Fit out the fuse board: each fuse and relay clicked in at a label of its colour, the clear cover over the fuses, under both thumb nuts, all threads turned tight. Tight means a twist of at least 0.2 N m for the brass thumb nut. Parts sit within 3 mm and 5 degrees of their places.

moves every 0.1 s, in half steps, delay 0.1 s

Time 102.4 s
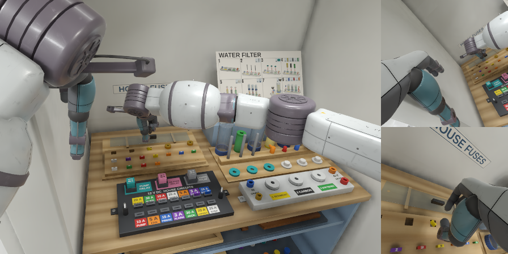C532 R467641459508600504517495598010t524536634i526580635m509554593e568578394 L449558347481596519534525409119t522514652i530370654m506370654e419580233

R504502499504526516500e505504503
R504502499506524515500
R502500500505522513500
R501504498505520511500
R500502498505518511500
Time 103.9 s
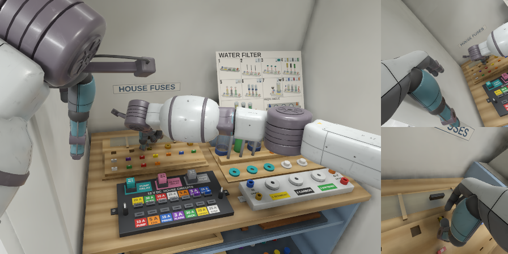C532 R468652459489599512550495587010t524536634i526580635m509554593e569586393 L449558347481596519534525409119t522514652i530370654m506370654e419580233

R500502500
hold
hold
R500502500
R500506502497500497500
R500510502
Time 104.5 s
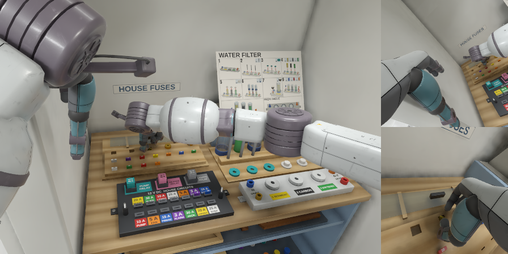C532 R468653459490599512550495587010t524536634i526580635m509554593e569587392 L449558347481596519534525409119t522514652i530370654m506370654e419580233

R500510500
R500510498
R500510500
R500508500
R500506500
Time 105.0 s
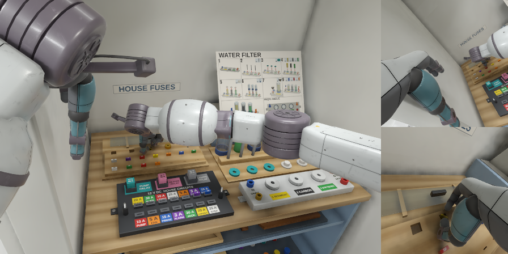C532 R468656459491599511550495587010t524536634i526580635m509554593e567588391 L449558347481596519534525409119t522514652i530370654m506370654e419580233

hold
R500502500
Rt500500499
R500502500
hold
hold
R500502500
R500504500t500500501
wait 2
R500502500t500502501i500497501
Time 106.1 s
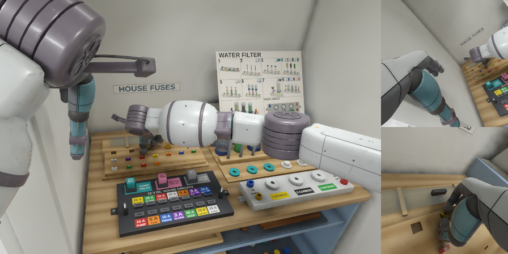C532 R468657459491599511550495587010t524537633i526580635m509554593e567589391 L449558346481596519534525409119t522514652i530370654m506370654e419580233

R500500500t500504500i500496500
Ri500495500
R500500502t500503500i501495500
Rt500502500i501495500
Rt500502500i501495500
Rt500503500i500495500
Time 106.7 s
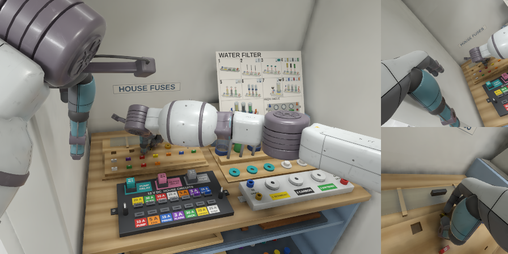C532 R468657459491599511550495587002t524541633i527573635m509554593e567588391 L449558347481596519534525409119t522514652i530370654m506370654e419580233

Rt500504500i500495500
Rt500504500i500495500
Rt500504500
Rt500504500i500499500
Rt500500499i500499499
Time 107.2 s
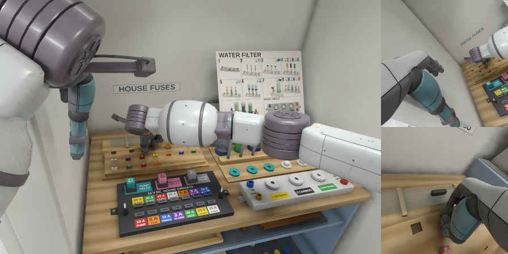C532 R468656459491599511550495587000t524545634i527567636m509554593e567588391 L449558347481596519534525409119t522514652i530370654m506370654e419580233

R500500500t501502498i501496498m500500498
R500494500t501504497i501494496m500499496
R500486500
R500476500t501505498m500500496
R500472500i501495498m500500496
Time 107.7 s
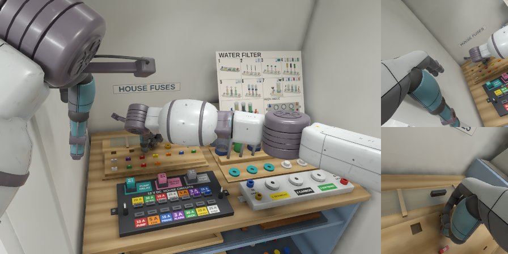C532 R468655459491599511550495587000t524546633i528566635m509553590e567588391 L449558347481596519534525409119t522514652i530370654m506370654e419580233

R500476500m500500496
R500484500m500500496
hold
Ri501495497m500500496
hold
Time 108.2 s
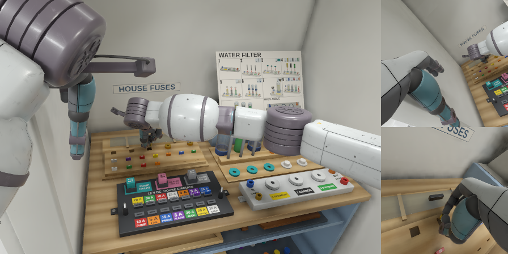C532 R468650459491599511550495587000t524546633i528566636m509554584e568586392 L449558346481596519534525409119t522514652i530370654m506370654e419580233

R500500500m500500497
R500498500500498498500t501507497i501493496m500501498
R500488500500494498500t501511495i502490494m500502499
R501478496502490500500
R501470479502488500500t502512494i503488493e530482522
